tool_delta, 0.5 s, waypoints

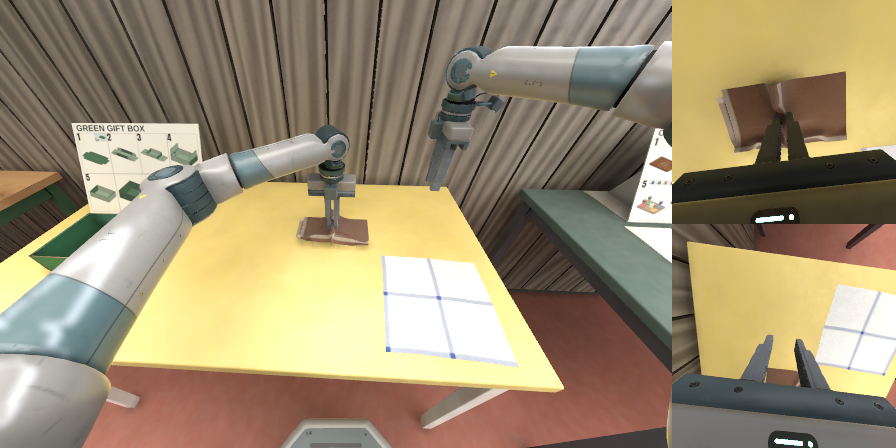R 269 325 542, 0 100 0, -8 0 -100, 38. L -11 473 535, 0 100 0, 100 0 -7, 10. Base. Head 0 41. Camera 506, 0 66 75, 100 0 0

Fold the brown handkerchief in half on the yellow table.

R500500500 L500500464500500500495 B500500500 E499500
